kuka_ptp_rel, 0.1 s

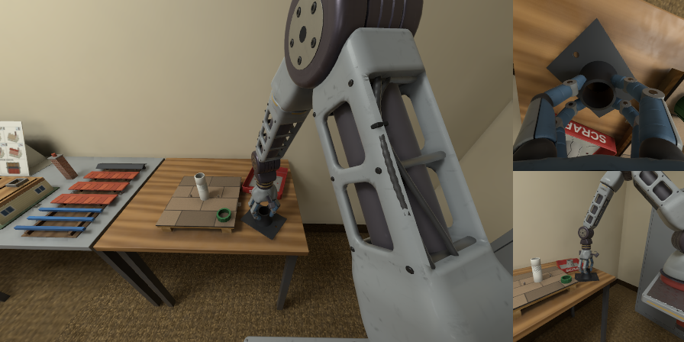R joints -19 37 114 -1 29 -88, 755 168 853, 0 0 -100, -31 95 0, 33, tips 20 -24 145, 18 25 146, -18 22 145, -18 -24 145. Torso joints 420. Base. Camera 295 191 1406, 80 1 -60, 1 -100 0

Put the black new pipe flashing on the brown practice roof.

PTP_REL {A1 0.00, A2 -2.27, A3 -0.12, A4 0.03, A5 2.36, A6 -0.03}
GRIP(21.1)
